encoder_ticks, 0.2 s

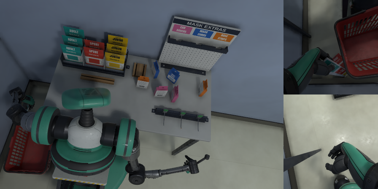R joints -2 11 90 108 44 -102 70, 145 -637 549, 62 24 -75, -51 -61 -61, 24, tips 15 27 124, 20 67 126, 4 66 126, -13 67 122, -27 69 109. L joints 47 51 -34 36 84 -64 -102, 397 572 279, -31 36 -88, -30 84 45, 0, tips 15 -40 124, 21 -54 125, 5 -52 125, -13 -49 121, -28 -52 110. Torso joints 11. Base. Camera -126 -170 2043, 41 -7 -91, 12 -98 13
2022,2176,3077,3275,2544,892,2843,24,15,27,124,20,67,126,4,66,126,-13,67,122,-27,69,109,2582,2625,1667,2459,3005,1319,892,0,15,-40,124,21,-54,125,5,-52,125,-13,-49,121,-28,-52,110,11,0,0,2048

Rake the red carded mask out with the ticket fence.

2022,2176,3077,3275,2544,893,2842,25,15,27,124,20,67,126,4,66,126,-13,67,122,-27,69,109,2585,2620,1663,2475,2997,1317,913,0,13,-70,109,19,-35,116,5,-46,121,-12,-44,118,-28,-52,110,11,0,0,2048
